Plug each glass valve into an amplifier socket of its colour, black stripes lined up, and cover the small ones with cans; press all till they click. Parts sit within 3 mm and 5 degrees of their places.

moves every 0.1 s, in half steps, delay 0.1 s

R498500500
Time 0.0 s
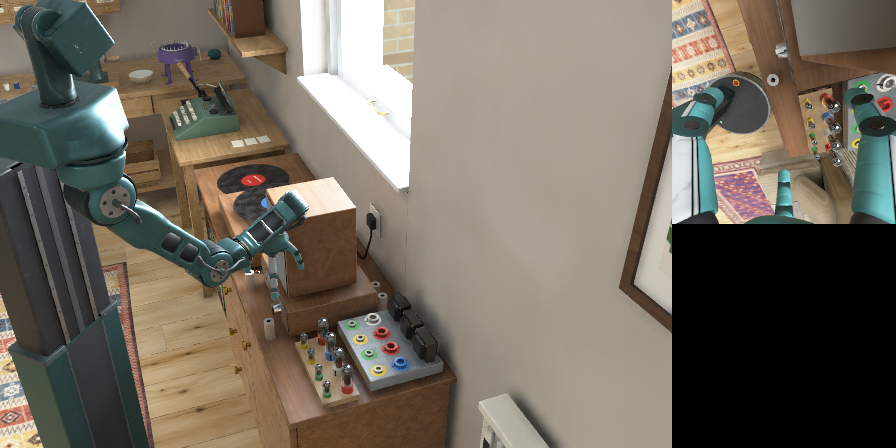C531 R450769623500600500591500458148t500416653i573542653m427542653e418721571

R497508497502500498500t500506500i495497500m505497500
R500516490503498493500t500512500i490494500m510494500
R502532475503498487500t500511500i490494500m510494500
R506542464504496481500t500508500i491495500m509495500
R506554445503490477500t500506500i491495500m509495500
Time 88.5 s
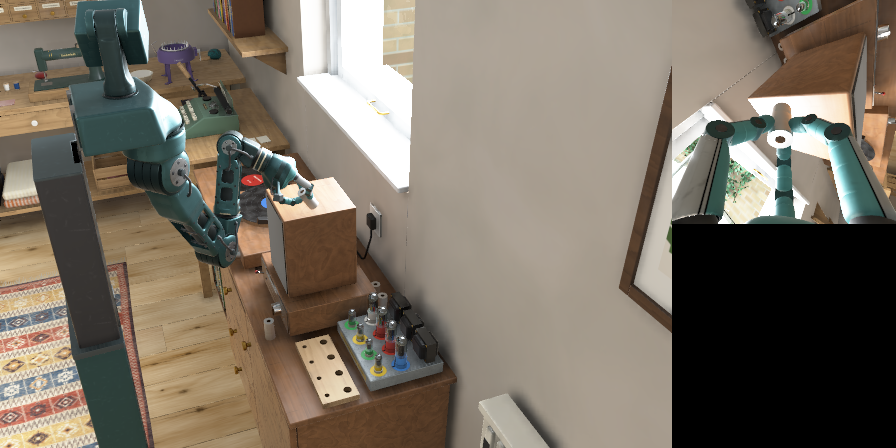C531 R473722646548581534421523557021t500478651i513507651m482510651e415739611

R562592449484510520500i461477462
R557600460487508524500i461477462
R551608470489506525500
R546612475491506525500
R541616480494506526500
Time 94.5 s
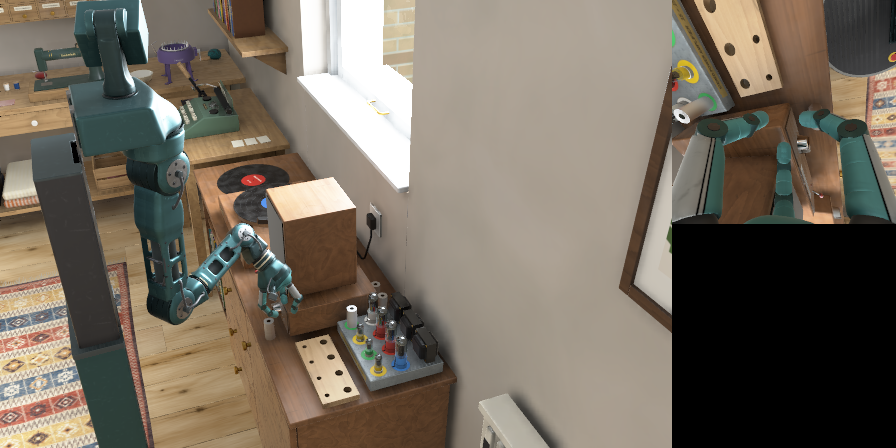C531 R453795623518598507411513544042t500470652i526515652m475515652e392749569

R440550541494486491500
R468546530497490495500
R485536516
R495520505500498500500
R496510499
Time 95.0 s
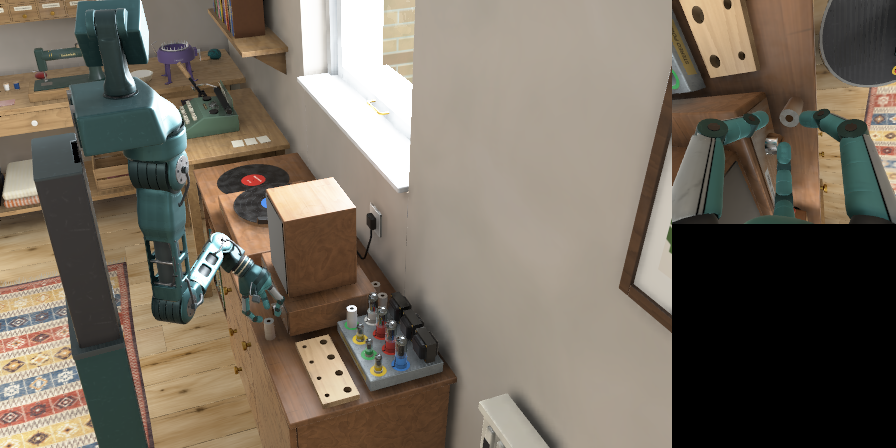C531 R443805630524597504408521534042t500470652i526515652m475515652e394749568

hold
hold
R498512500
R498526500
R496536499
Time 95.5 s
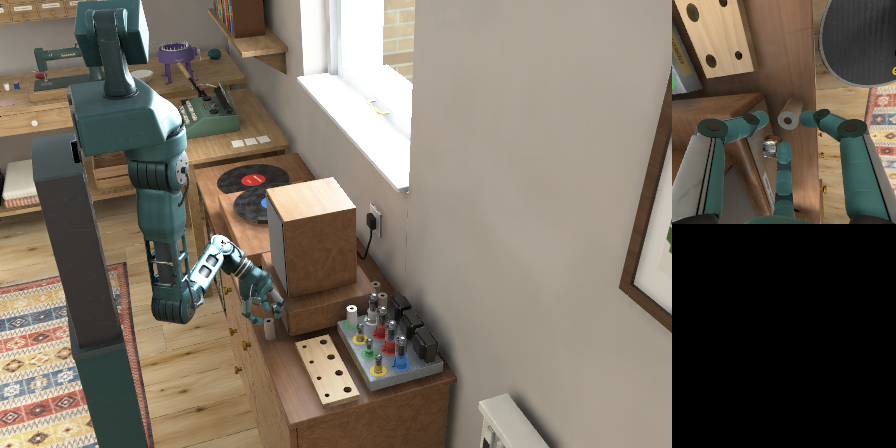C531 R443807630524597505408521534042t500470652i526515652m475515652e394749568

R496540499
R496534501
R498524500
R498512498
R498506498
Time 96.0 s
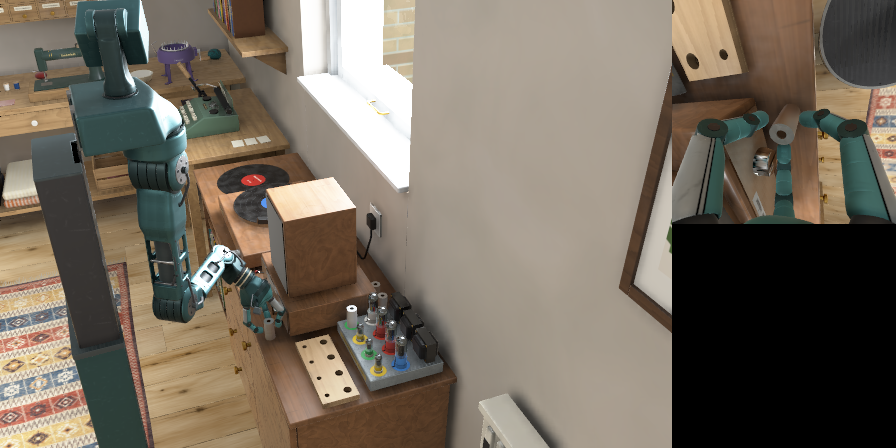C531 R442814630524597504408521534042t500470652i526515652m475515652e395749569

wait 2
Rt500502500i499499500m502499500
Rt500504500i497498500m504498500
Rt500504500
Rt500504500i497498500m504498500
Rt500504500i497498500m504498500
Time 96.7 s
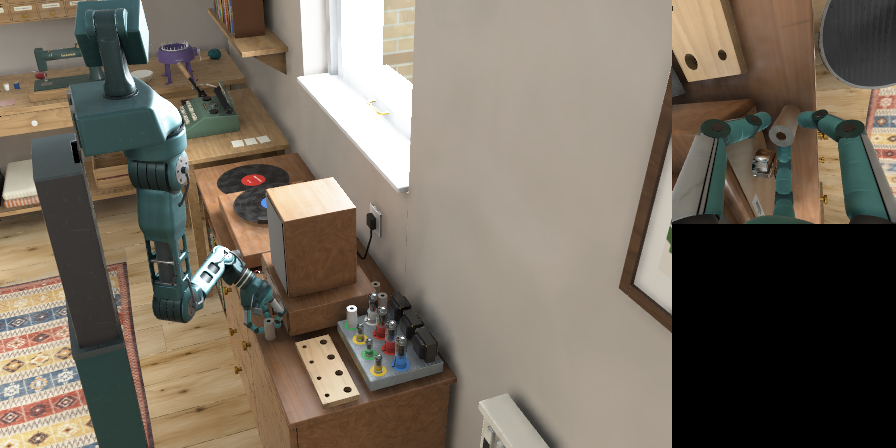C531 R443815630524597505408521534036t500474652i523513652m478513652e395749569

Rt500504500i497498500m504498500
Rt500504500i497498500m504498500
Rt500504500i497498500m504498500
Rt500499500i499500500m499500500
Rt500514493i482490490m519489489
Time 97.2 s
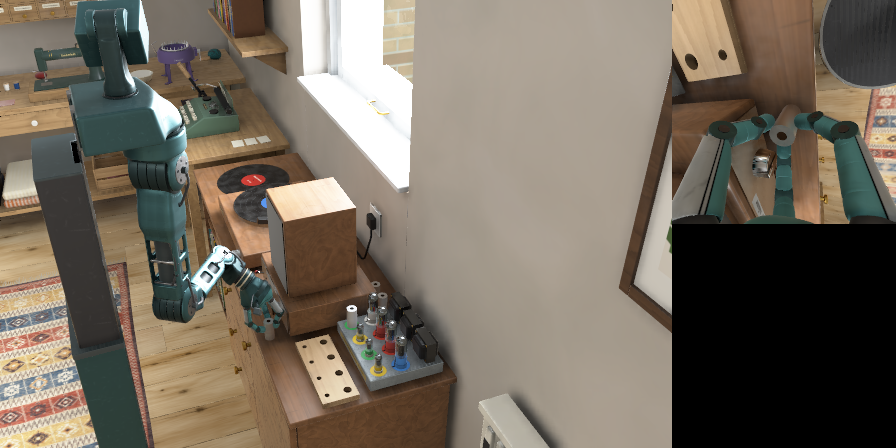C531 R443815630524597505408521534027t500479653i520511652m481511653e395749569

Rt500529483i466480475m535480473
Rt500538473i457475459m544475457
Rt500532479i462478467m539477465
Rt500525485i467481475m534480473
Rt500524486i468482476m534481474
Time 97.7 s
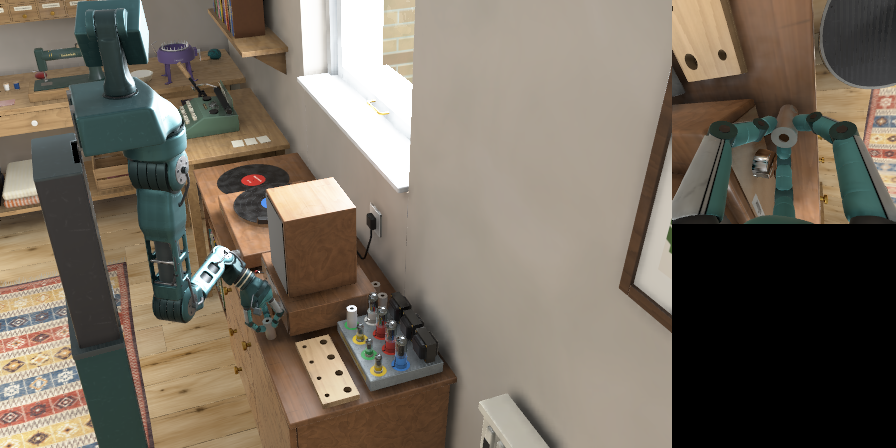C531 R442815630524597505408521534022t500482650i518510651m483510651e395749569

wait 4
R498494498
R498486498
R496476499
R496472501
R496480501
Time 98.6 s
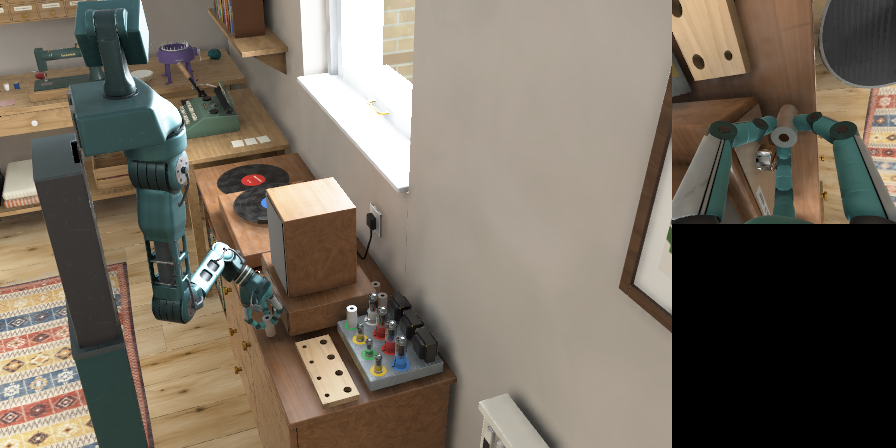C531 R442811630524597505408521534022t500482650i518510651m483510651e395749569

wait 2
R498502498
Ri467482476m534481474
hold
R499496494500502500500i467482476m534481474
R501488485498506502500i467482476m534481474
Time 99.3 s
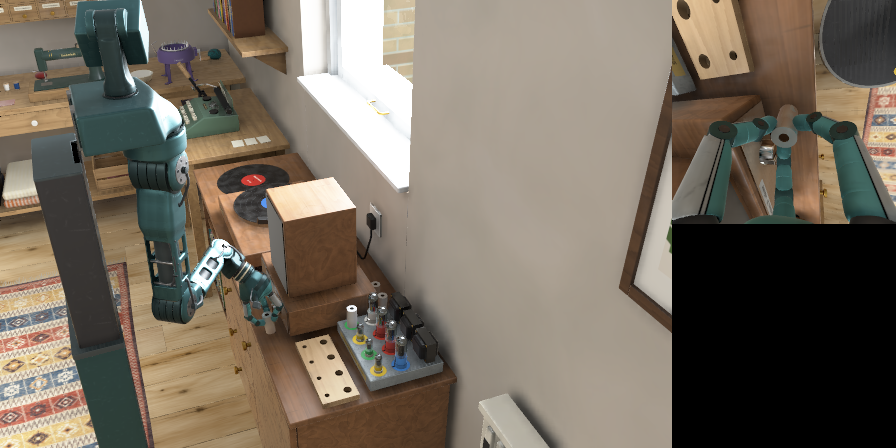C531 R442809630524597505408521534022t500482650i518510651m483510651e395749568

R506476474499510504500i467482476m534481474
R518462461497514507500t500524487i467482476m534481474
R536452453499520506500i467482476m534481474
R560444447499524506500i467483476m534482474
R583444452501526506500t500528483i463480470m538479468
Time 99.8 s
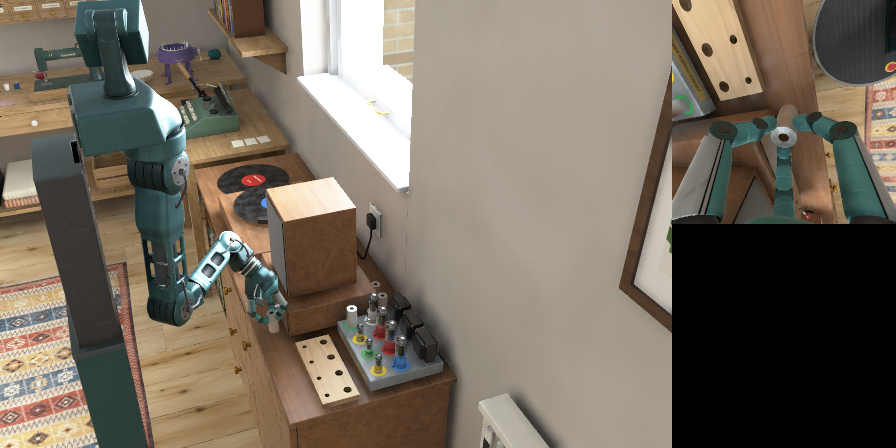C531 R448800621519598501412517545022t500482651i518510651m483510651e393749567

R603450464503526505500t500531480i460479465m541478463
R615460476505524503500t500534476i457477459m544476457
R619466483505522503500i457477460m543476458
R621472489502520502500t500534477i457477460m543476458
R624474494502520502500i457477460m544476458
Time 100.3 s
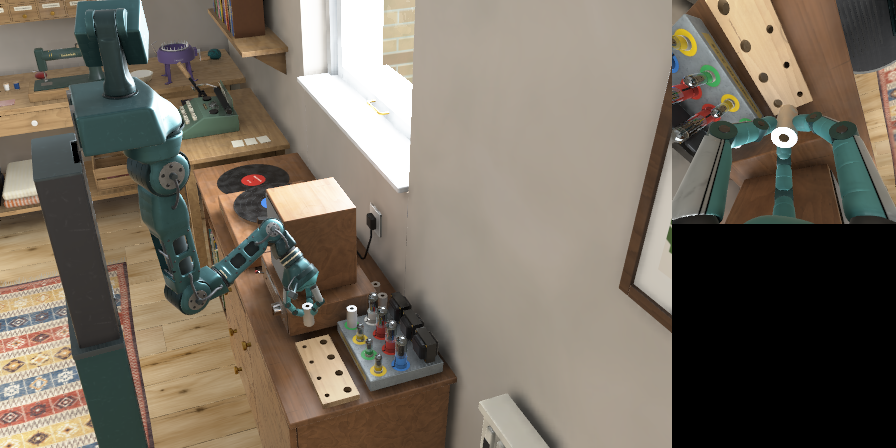C531 R476789613514599501423510563022t500482650i518510651m483510651e400749579

R618480497500520500500i457477460m544476458
R609486500498520500500i457477460m544476458
R590496500498516500500i457477460m544476458
R570506500498512500500i457477460m544476458
R543514500500508500500i457477460m544476458
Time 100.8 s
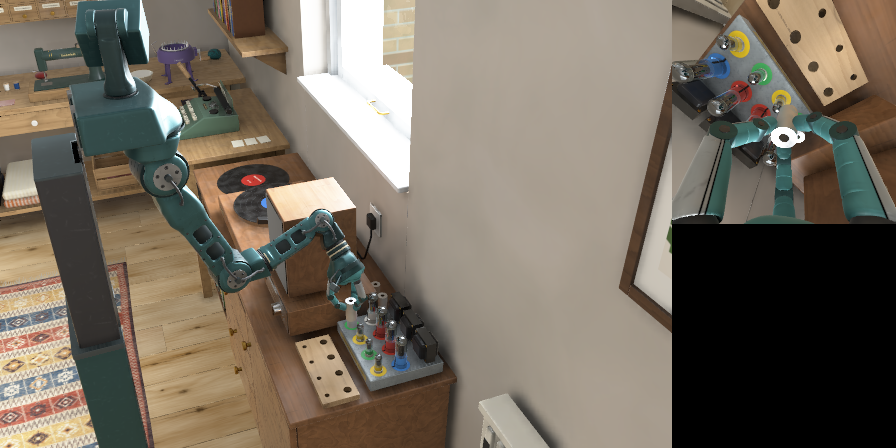C531 R504786613512599499434509575022t500482650i518510651m483510651e424743592

R518520500i457477460m544476458
R502520498t500531480i458478463m542477461
Rt500526485i463481471m538480469
Rt500523487i466483475m535482474
Ri466484475m535482474
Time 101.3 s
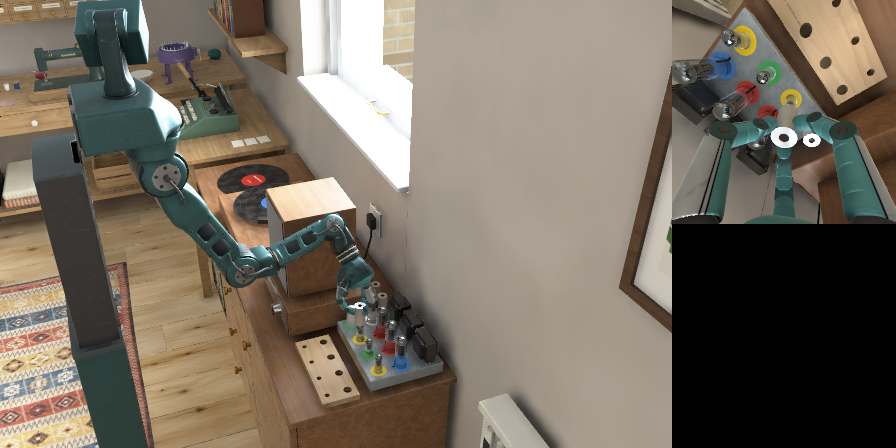C531 R508790613512599499436509576022t500482651i518510651m483510651e430740594

Ri466484475m535482474
R496502501i466484475m535482473
R496504501i466484475m535482473
R498514500i466484475m535482473
R498528498i466484475m535482473
R498540498i466484475m535482473
R498546498i466484475m535483473
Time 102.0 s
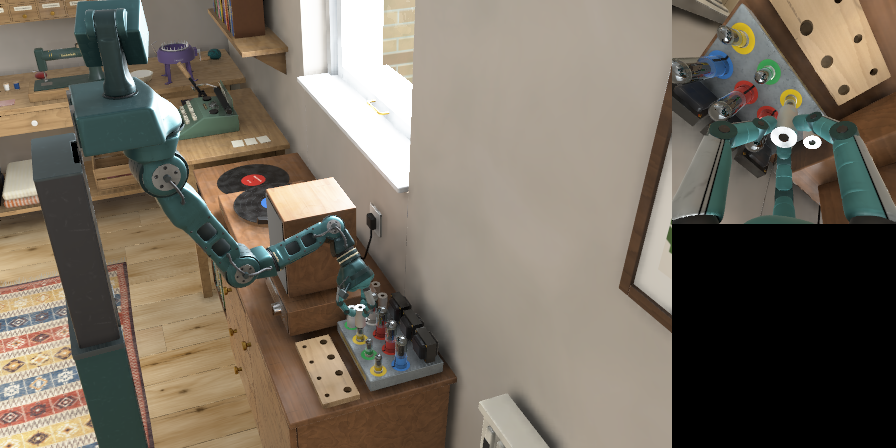C531 R508792613512599499436509576022t500482651i518510651m483510651e429740594

R498544498i466484475m535483473
R495538497i466484475m535483473
R495534497i466484475m535483473
R498532498i465484475m535483473
R498532498i465484475m535483473
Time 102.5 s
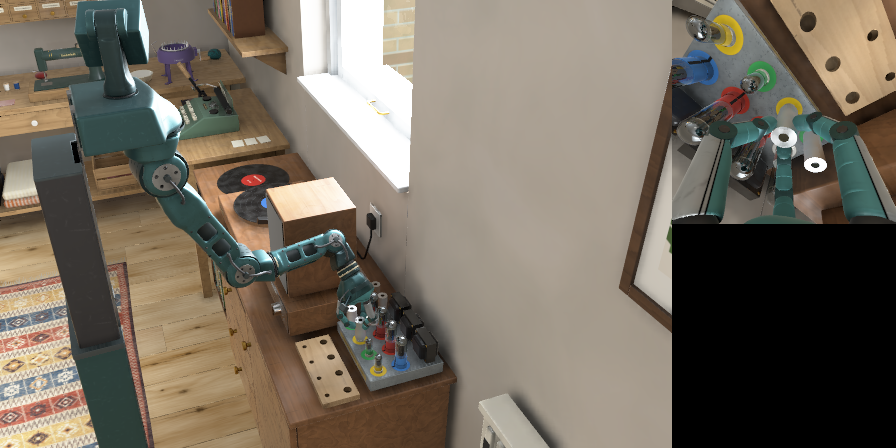C531 R508803613512599499436509576022t500482651i518510651m483510651e430740594

R498536498t500525486i464483473m537482471
R495542497t500530480i463479469m538478467
Rt500533477i460477465m541476462
R498530498498500502500t500534476i458476464m542476460
hold
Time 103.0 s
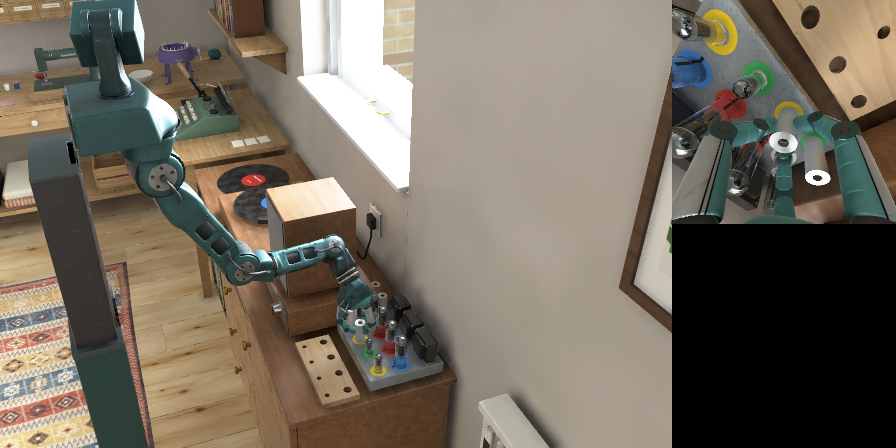C531 R508807613513599499436510576021t500483650i518510649m484509651e431739595

hold
hold
R496514499
R496500499
R496498499
R496496499
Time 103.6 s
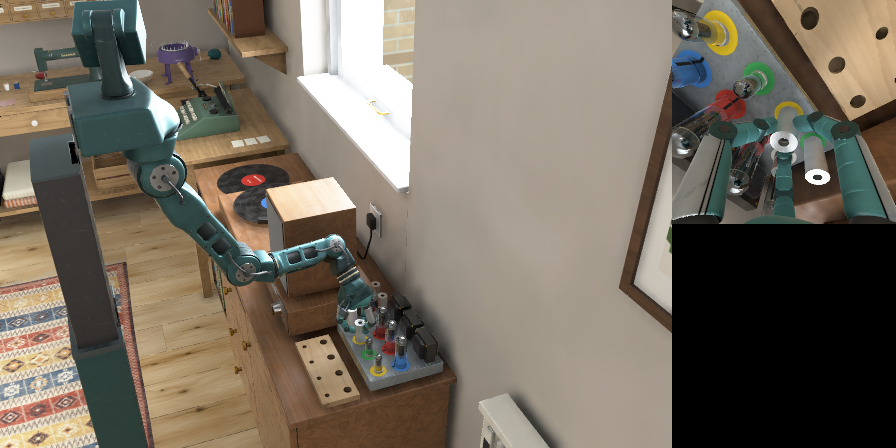C531 R508806613512599498436509576021t500483650i518510649m484509651e431740595

hold
R496496499t500532478i460477466m541477463
Ri460477465m541476462
Rt500534476i458476462m542476459
Rt500527483i466480474m535480472
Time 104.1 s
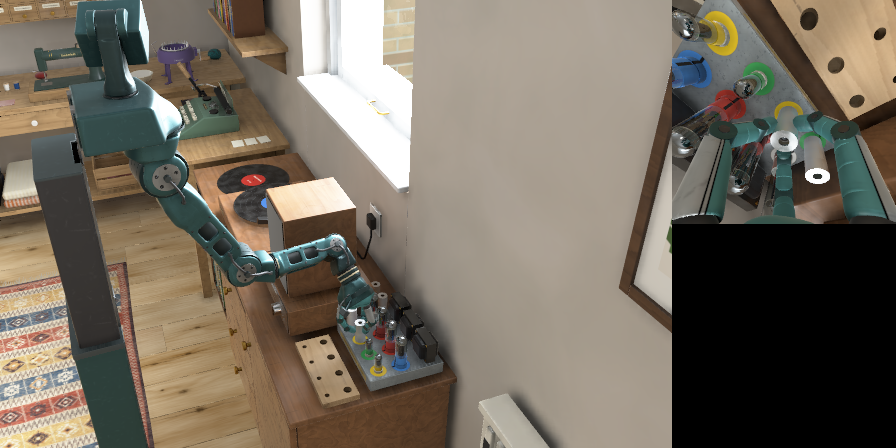C531 R508806613512599498436509576022t500483650i518510650m483510651e430740595

R496498499t500510495i487492494m514492493
R496500499t500499500i500500501m500500501
Rt500499500i501500500m499500500
R496500499t500499500i501500500m499500500
R498490498t500499499i501501499m499501499
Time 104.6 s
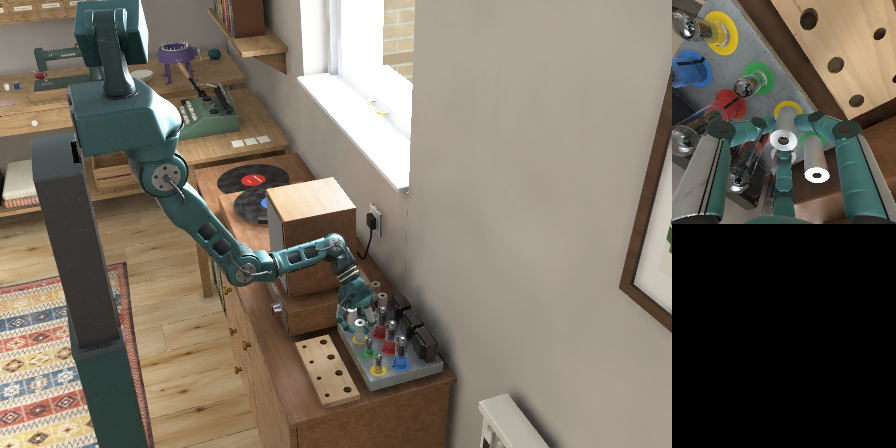C531 R508806613512599498436509576027t500480651i520512651m481511652e430740595

R498476498t500495500i504502500m495503500
R498460500500498500500t500492501i506504501m493504500
R498450502500496502500t500496501i504502501m497502500
R503440512501490504500t500499501i501500501m499500500
R511432520499482506500t500500501i498499501
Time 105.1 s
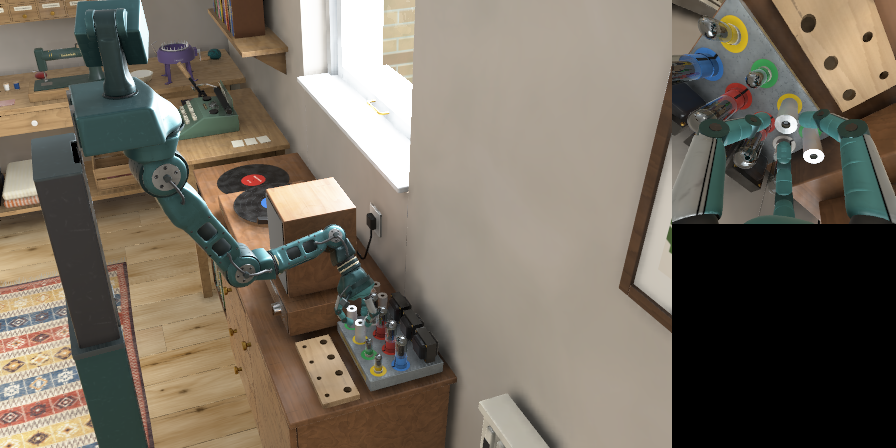C531 R508797614511599498434509575039t500473651i525515651m476514652e430740594

R516420533500470508500
R520410543502462510500
R522402550503456512500
R522398552503452512500
R522398552503450512500i501500500
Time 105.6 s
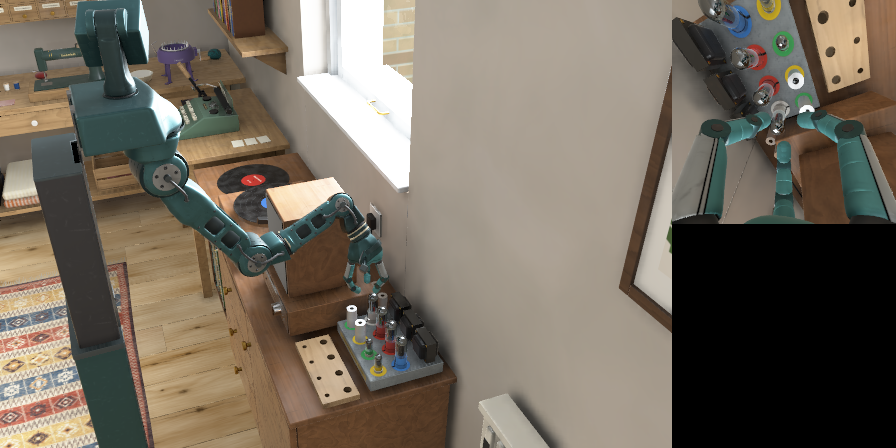C531 R513775625503600502414502552037t500473652i523513652m476514652e437735599

R522398552505450511500
R520398553505448513500
R520398553505448511500
R519402549507450511500
R515406546507452511500
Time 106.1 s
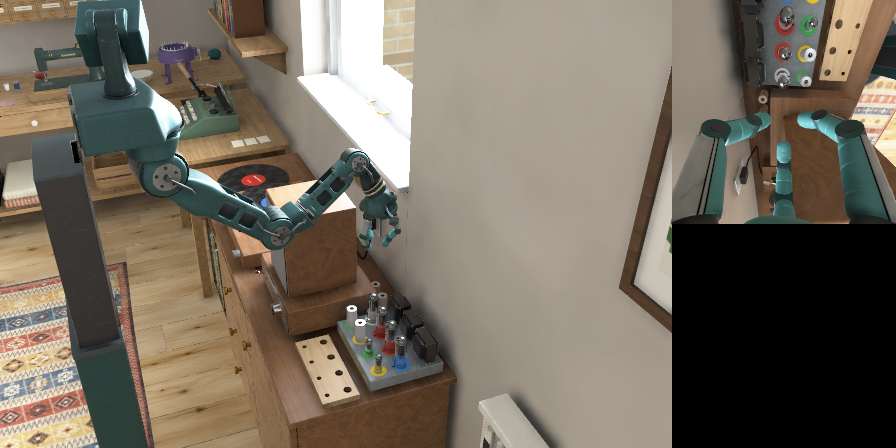C531 R519749639491600504401491508038t500473652i524514652m476514652e451721607

R511418539506458509500
R508434533506466507500
R505454521505476505500
R501468514504484501500
R497484505
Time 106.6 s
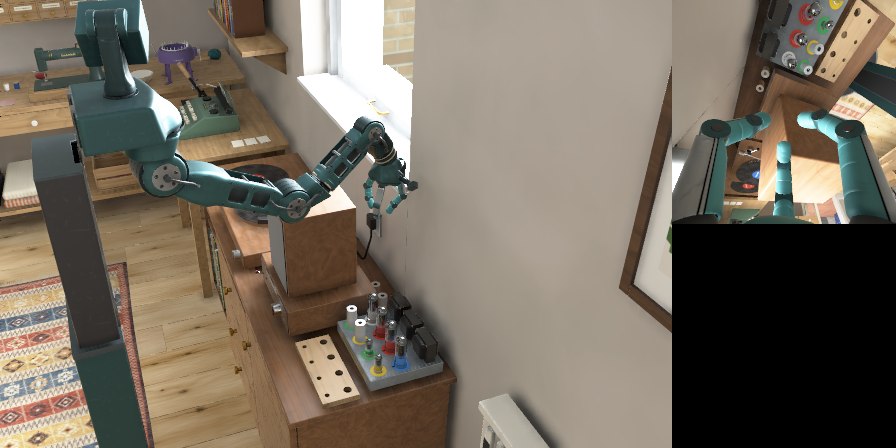C531 R522731648483598504404484477038t500473652i524514652m476514652e462705612

R496496501502498500500
hold
hold
R495500497500500500500
R495506497
R495514497e509494504
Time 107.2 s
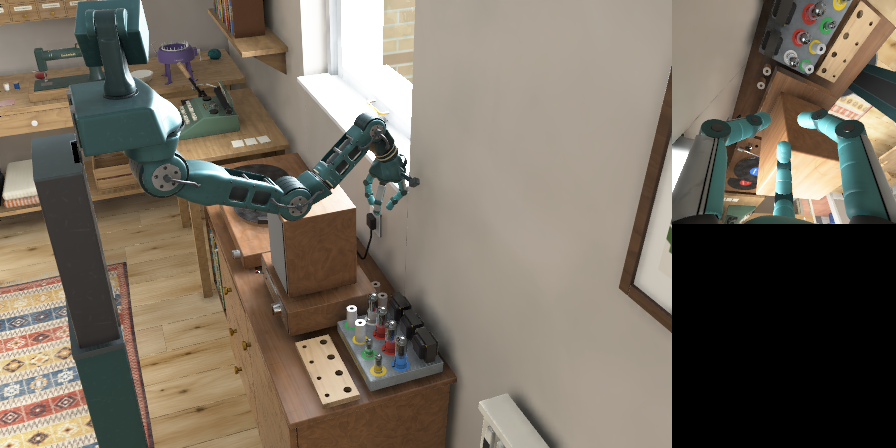C531 R522730648483598505404485475038t500473652i524514652m476514652e462704612

R495528497e509508504
R496538499e509520504
R496546499e509526504
R496554499e507530503
R495550497e507528503
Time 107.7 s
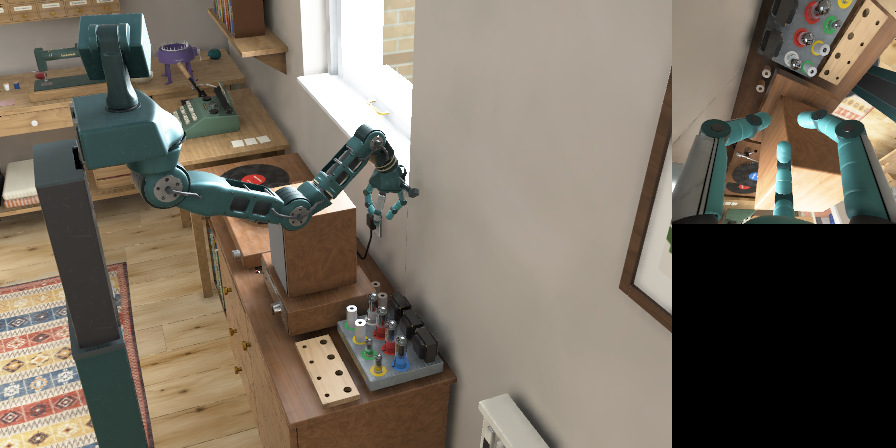C531 R522739648483598505404485475038t500473652i524514652m476514652e462711612

R495544497e509524502
R495538497e509522504
R496540499e509522504
R496540499e509522504
R496538499e509522504
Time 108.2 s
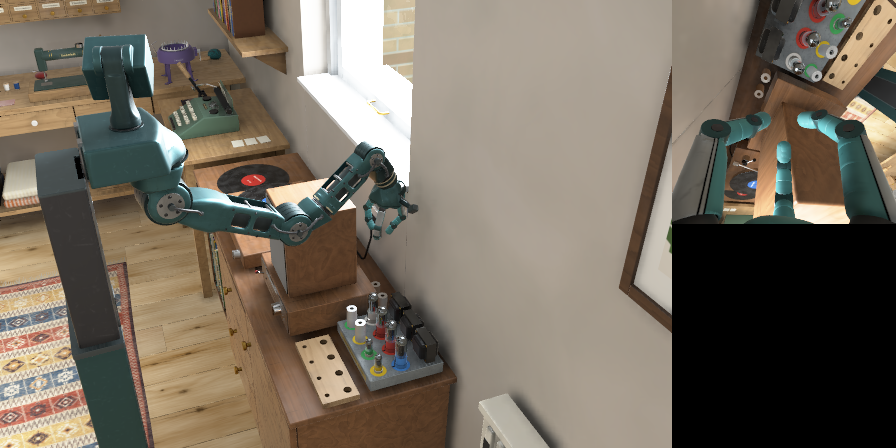C531 R522751648483598505404485475038t500473652i524514652m476514652e462722612

R495538497e509522504
R495538497e509522504
R495540497e509522504
R496540499e509522504
R496538499e509522504
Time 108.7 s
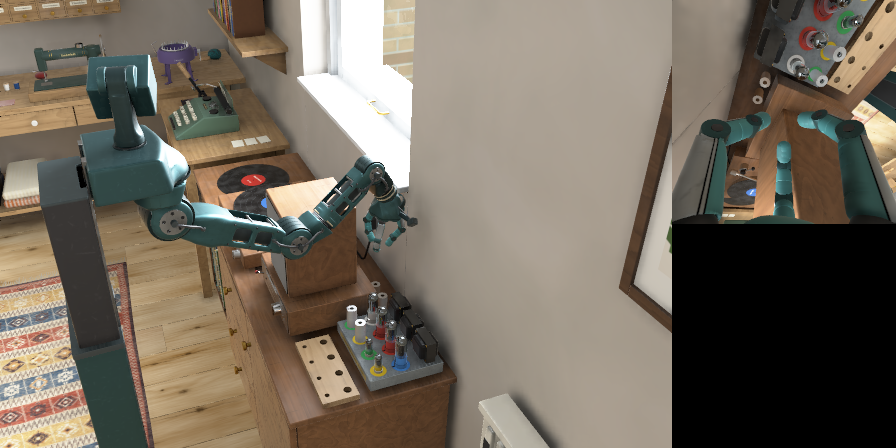C531 R522761648483598505404485475038t500473652i524514652m476514652e462732612

R498540498e509524504
R497542497e509526504
R495544497e509528502
R495540497e509526504
R496544499e509528504
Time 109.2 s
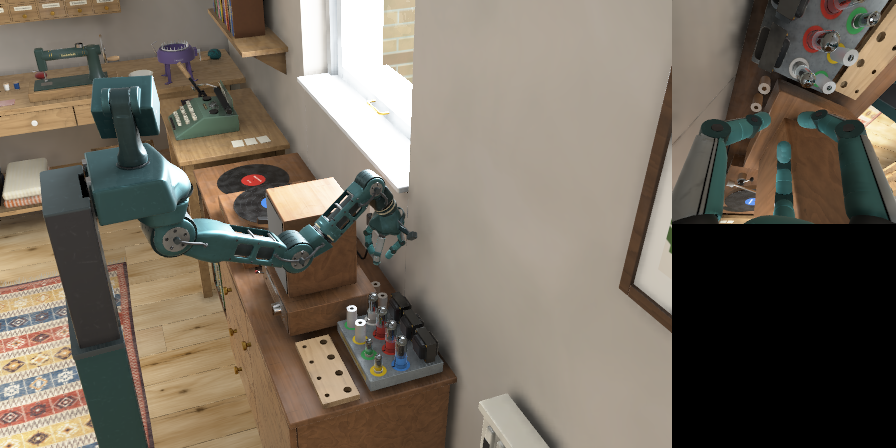C531 R522771648483598505404485475038t500473652i524514652m476514652e462742612

R496546499e509530502
R496546499e507528503
R496540499e509524502
R495534497e509520504
R495524497e511516504
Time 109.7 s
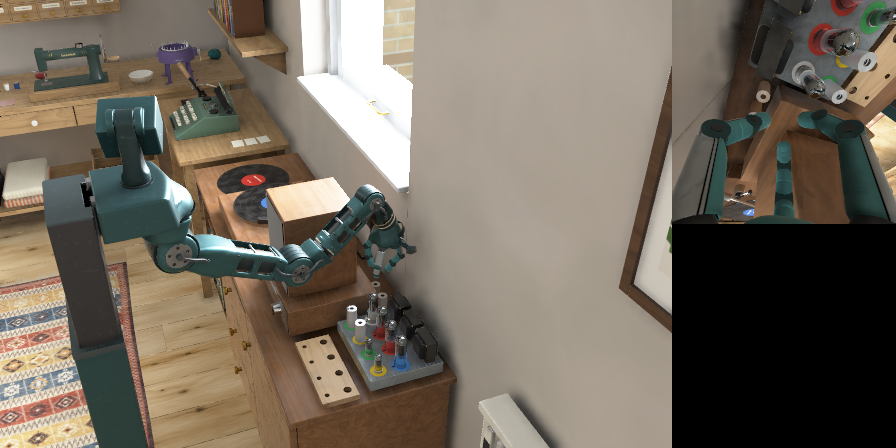C531 R522782648483598505404485475038t500473652i524514652m476514652e462753612

R498512498e511502504
hold
hold
R495502497
hold
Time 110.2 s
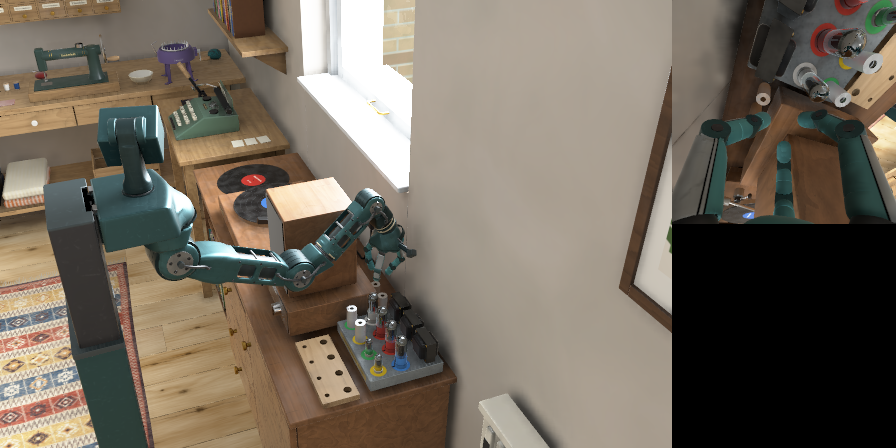C531 R522784648483598505404485475038t500473652i524514652m476514652e463757612

hold
R498506500502502500500
R503514505504506499500
R506532515506506501500
R502552528505500503500
R504568534
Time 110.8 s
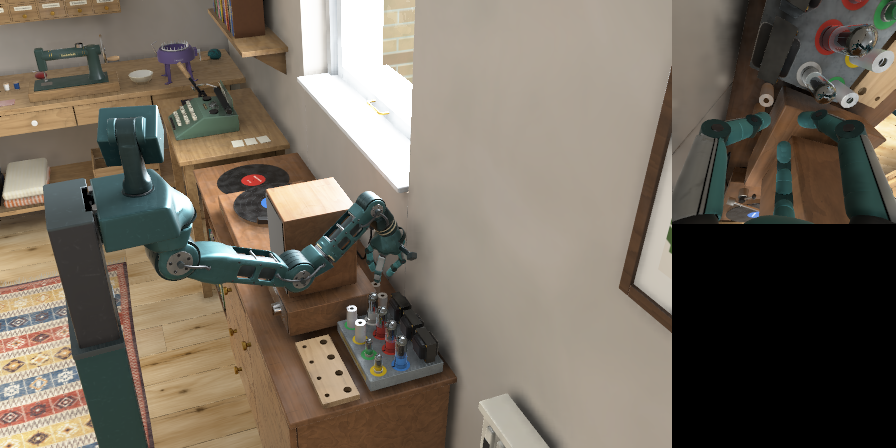C531 R524787650483598508404485477038t500473652i524514652m476514652e462758612

R510572533496496499500
R509562521493496497500
R502546510
R498528500
R495512497500500498500
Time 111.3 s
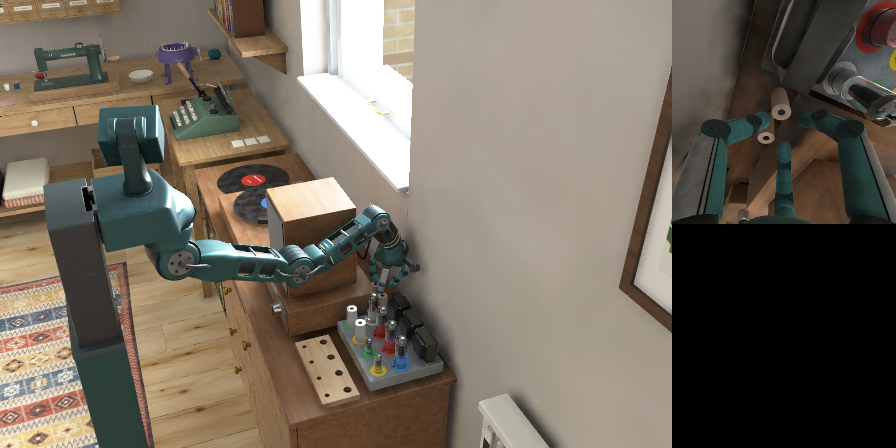C531 R526803657482598505405484475038t500473652i524514652m476514652e462756615

hold
hold
R493502497
R493512497
R493522495
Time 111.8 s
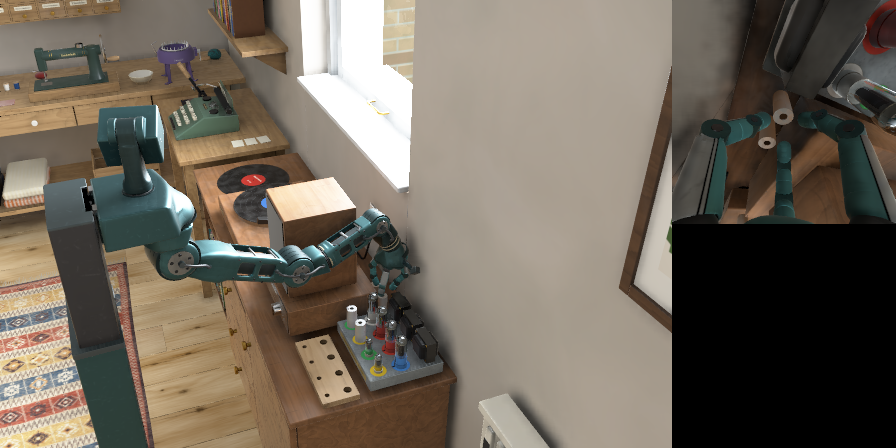C531 R526805657482598504405484475038t500473652i524514652m476514652e462756615

R495534495
R495538495
R493532497
R493520495
R491510496
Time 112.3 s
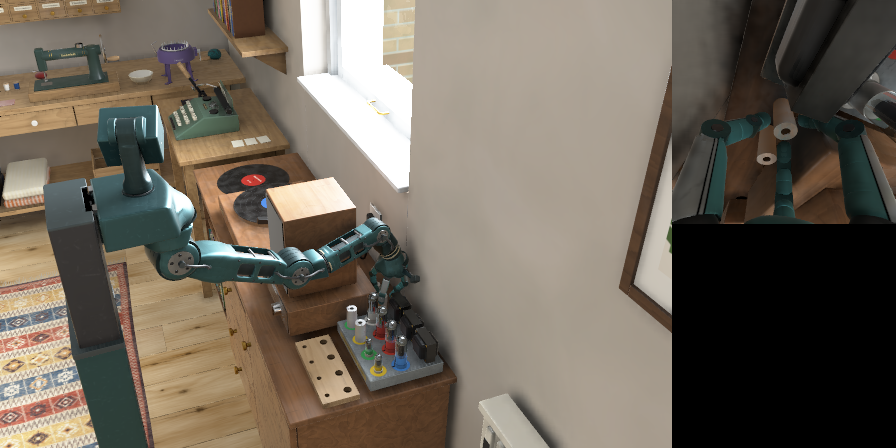C531 R527813657482598504405484475038t500473652i524514652m476514652e461757615

hold
hold
hold
R493498495t500505500i496498500m503498500
hold
Rt500505500i496498500
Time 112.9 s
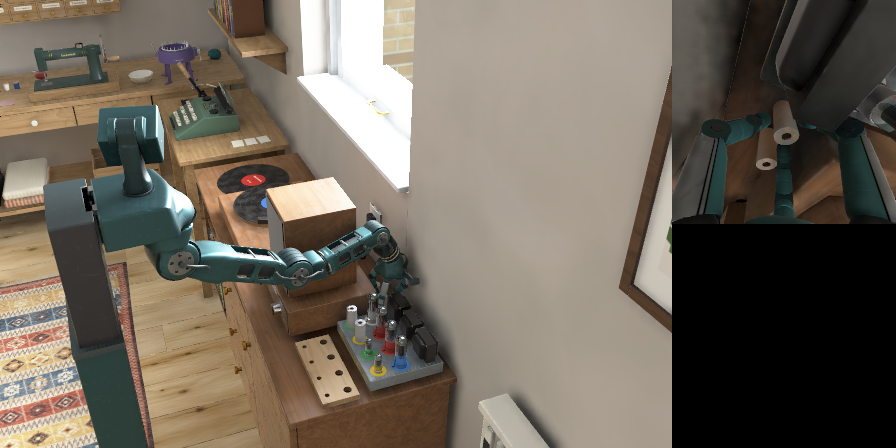C531 R526814657482598504405484475036t500474652i523513652m477513652e461758615

Rt500505500i496498500m503498500
Rt500505500i496498500
Rt500505500i499500500m499500500
Rt500514493i482489490m518490491
Rt500527482i465480473m535480474
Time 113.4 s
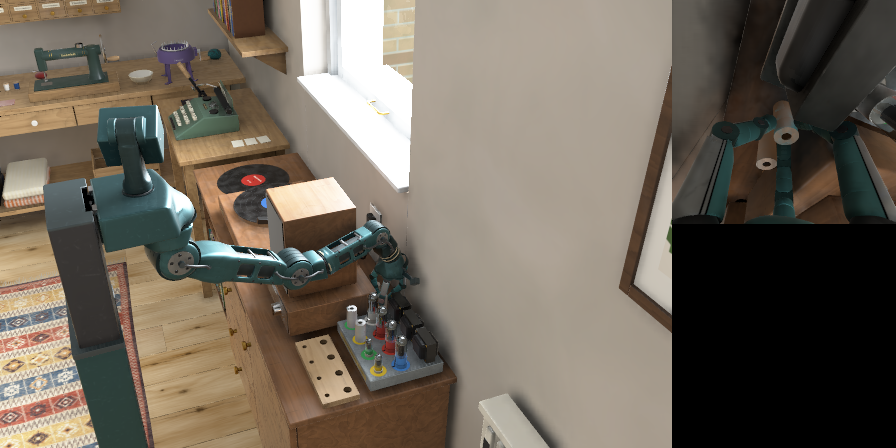C531 R527814657482598504405484475027t500481653i520511653m479512652e461758615

Rt500529480i462478468m538478470
Rt500524484i465480473m534481475
Rt500524485i465480473m534481475
Ri464480472m535480474
Rt500526484i463479471m536480473
Rt500526483i462479470m536480472
Rt500527482i462479468m537480470
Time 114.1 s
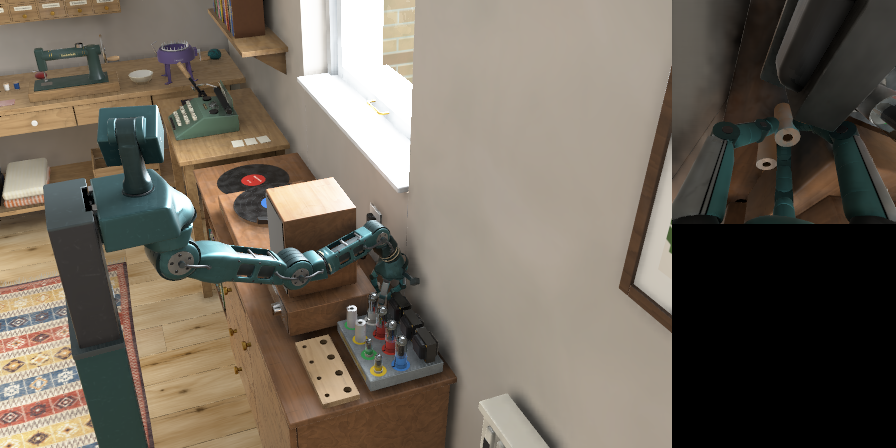C531 R527814657482598504405484475022t500485650i518510651m482511651e461758615

Ri461478468m538479470
Rt500528481i460478466m539479468
Ri460478465m539479468
R493496495t500529480i459478464m540478466
R493490495t500530480i458477463m541478466
R493478495t500530479i458477462m541478464
R493468497t500531478i457477460m542478463
R493472495i456477459m542477462
R493484497t500532477i456476458m543477461
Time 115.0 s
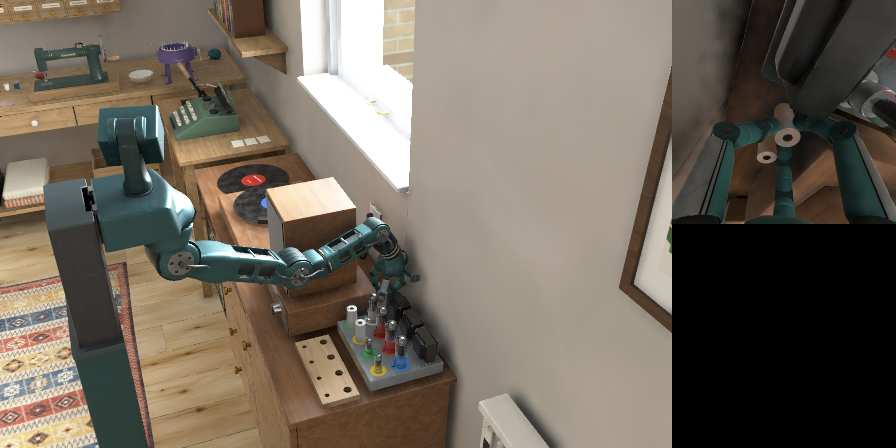C531 R527811657482598504405484475021t500485650i518510651m482511651e461757615

R493496495i456476458m543477461
Ri456476458m543477461
Ri456476458m543477461
R495494495502502498500i456476458m543477461
R496484493503502495500i455477458m543478461
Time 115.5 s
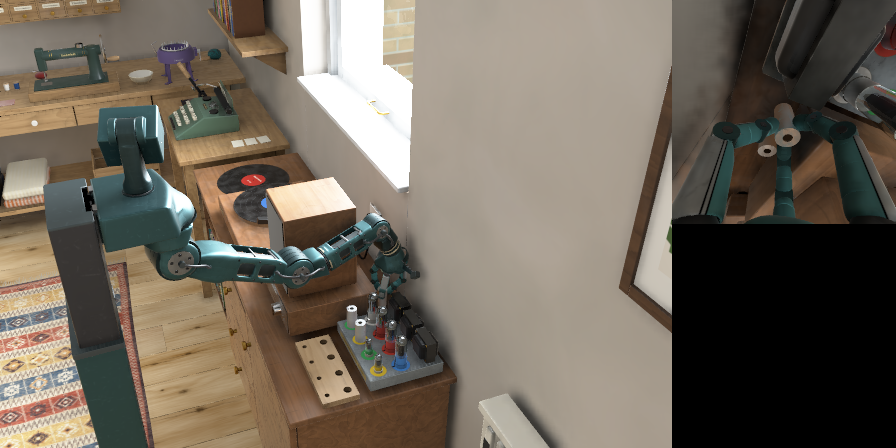C531 R527809657483598505405484475021t500485650i518510651m482511651e461757615

R499466488506504490500i455477457m544478460
R500450484511506483500i455477457m544478460
R499430478514510478500i455477457m544478460
R495410470515514474500i455477457m544478460
R490400455513514475500i455477457m544478460
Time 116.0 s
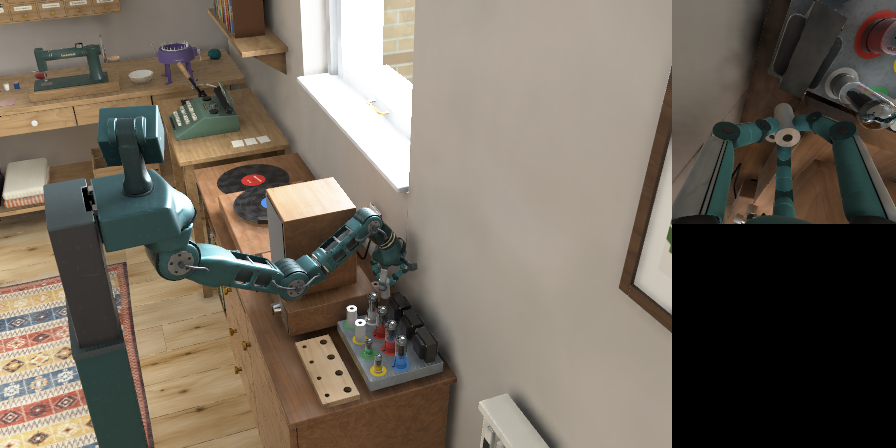C531 R528796654496599513402499480021t500485650i518510651m482511651e458764612

R484404440510516479500i455477457m544478460
R478418423504516489500i455477457m544478460
R474434405497516497500i455477457m544478460
R469456390493516504500i455477457m544478460
R467474384491514506500i455477457m544478460
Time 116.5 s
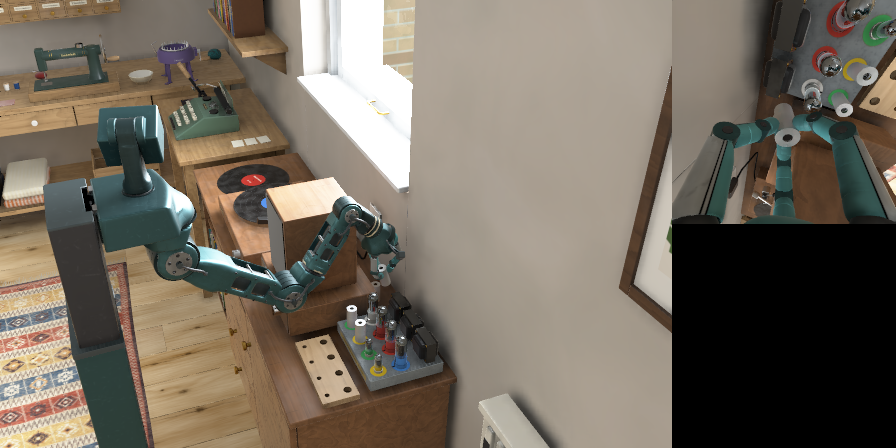C531 R524775636512598517401513494021t500485650i518510651m482511651e457769606

R467494382490516510500t500531478i455477457m544478460
R471516383489516513500i455477457m544478460
R475538393489518517500i455477457m544478460
R481556410492518520500i455477457m544478460
R486558429493516524500i455477456m544478459
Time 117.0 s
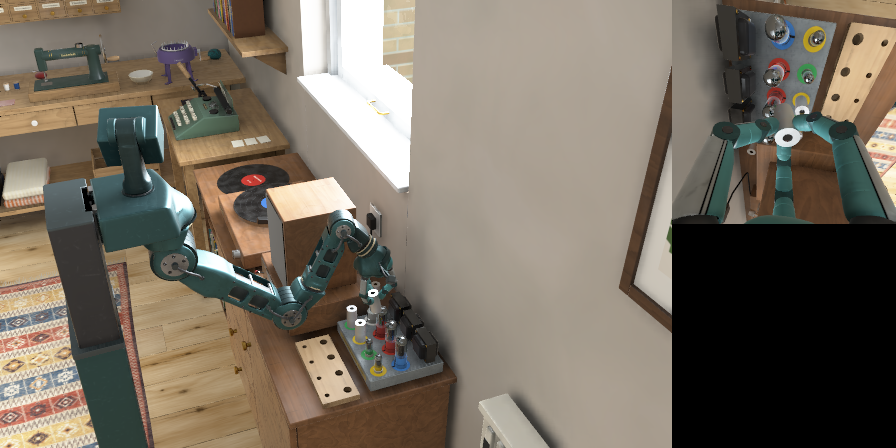C531 R517778608504600509400503508021t500485650i518510651m482511651e458774594

R486550446496512526500i455477456m544479459
R488538464497510521500i455477456m544479459
R492532481i455477456m544479459
R494522493i454477456m544479460
Ri454477456m544479460
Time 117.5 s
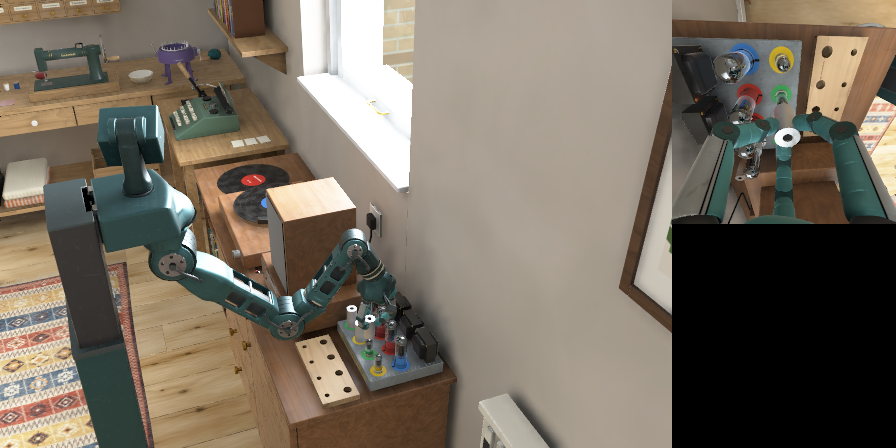C531 R514789598488599506402487517021t500485650i518510651m482510650e457776587

R498502500500500500500t500531479i454477456m544479460
Ri454477456m544479460
Ri454477456m545479460
R498502498i454477456m545479460
R496504499498500498500i454477456m545479460
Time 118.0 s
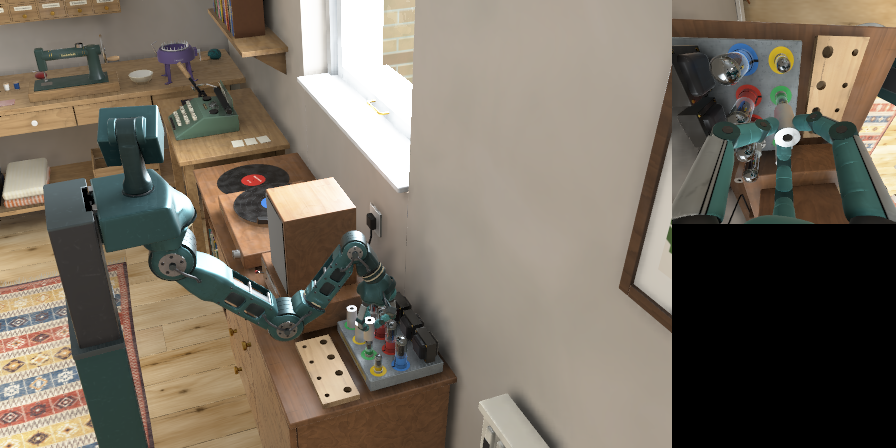C531 R514789598488599506402487517021t500485650i518510651m482510650e457777587

R496514499t500530479i454477455m545479459
R496528501i454477455m545479459
R498540500i454477455m545479459
R498546500i454477455m545479459
R498546498i454477455m545479459
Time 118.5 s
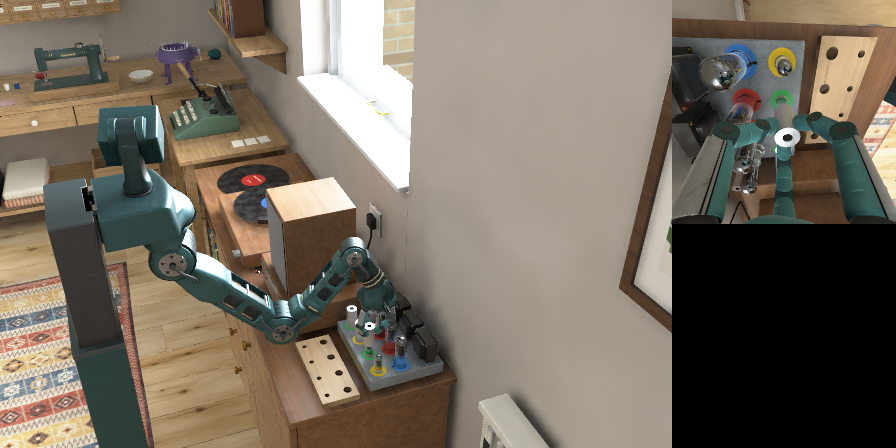C531 R514795598489599505402488517021t500485650i518510651m482510650e454780587

R496540499500500498500i454477455m545479460
R496536499i454477455m545479460
R498532498t500530480i454477455m545479459
R496534499i454477455m545479459
R496538499i455478457m545479459
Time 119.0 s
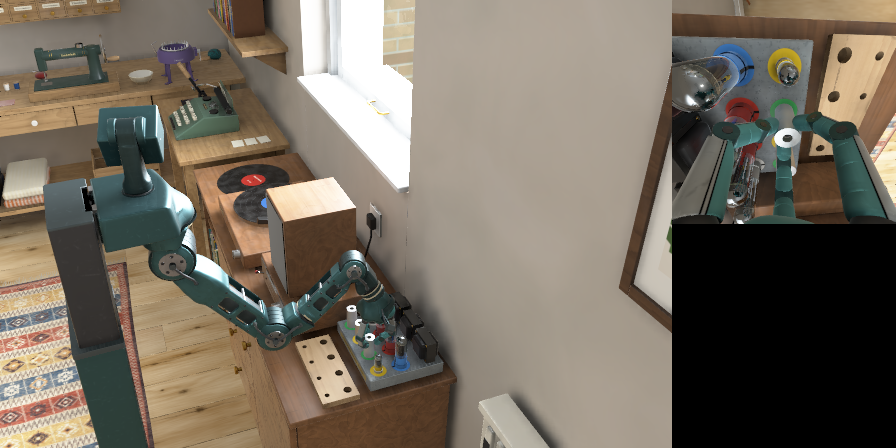C531 R514804598490599505402489517021t500485650i518510651m482510650e449784586

R494544499t500533475i457475460m542476462
R496542501
hold
Rt500530478i457475461
Rt500526482
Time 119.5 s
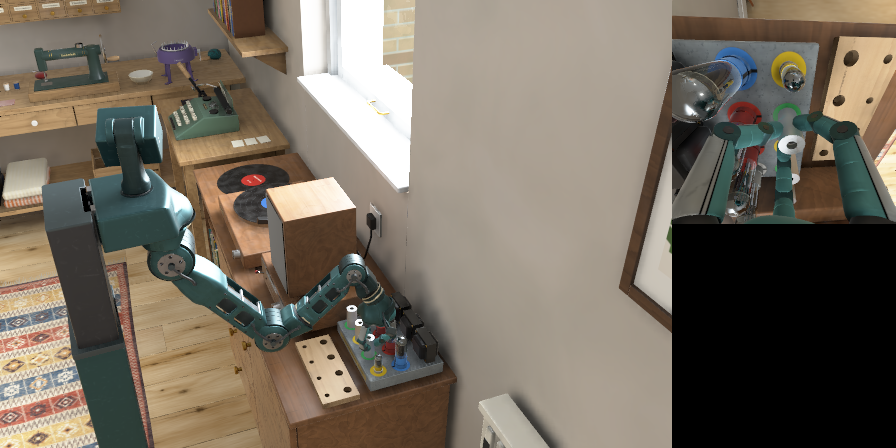C531 R516807597491600505402491517018t500492645i519511651m481511651e448785586

R480518503t500522485i456475460
R480502503
R482494502
R482492502
R482492502
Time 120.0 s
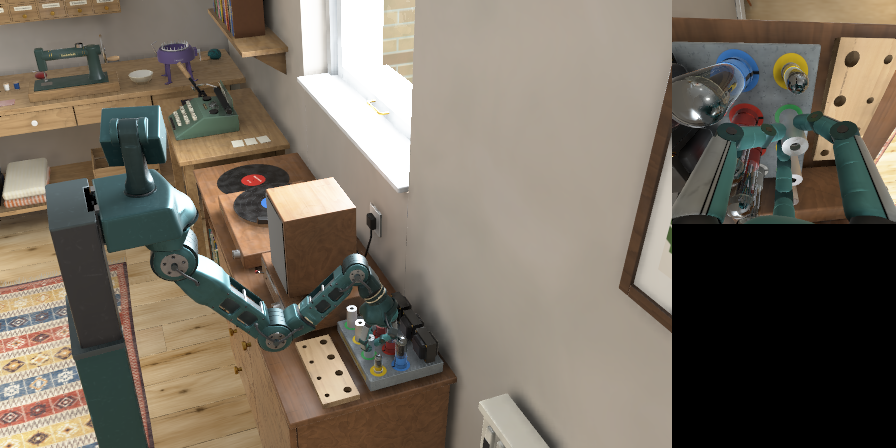C531 R516806597490599505402489517017t500494645i519511651m481511651e449784586

R482492502
hold
hold
R482496502
R482500502t500517488i464479472m536479473
Rt500506496i486492493m514492493
